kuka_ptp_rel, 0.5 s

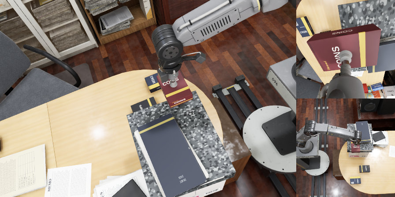R joints 13 29 6 79 -3 72 -10, 587 -85 1112, 0 0 -100, -5 100 0, 0. Torso joints 522. Camera 711 367 1811, -3 -53 -85, -93 34 -17

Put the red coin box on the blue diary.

PTP_REL {A1 -10.91, A2 9.54, A3 1.57, A4 -16.32, A5 -1.90, A6 7.13, A7 10.33}
